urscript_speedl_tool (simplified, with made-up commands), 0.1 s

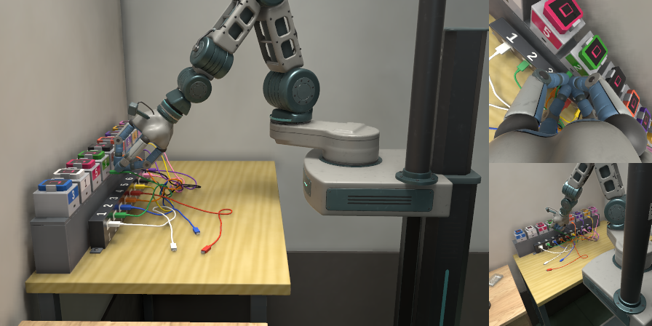R -299 339 1201, -69 72 -6, -7 2 100, 9, tips 0 -17 158, 7 0 157, 0 11 158, -8 0 157. Base. Camera 479, 0 27 96, 100 0 0

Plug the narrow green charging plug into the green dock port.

speedl(in_tool([0.010, 0.001, 0.011, 0.03, 0.00, 0.03]), a=5)
rq_move(255)
set_thumb([0.000, 0.000, 0.000])
set_index([0.000, 0.000, 0.000])
set_middle([0.000, 0.000, 0.000])
set_ring([0.000, 0.000, 0.000])
set_base([0.000, 0.000, 0.00])
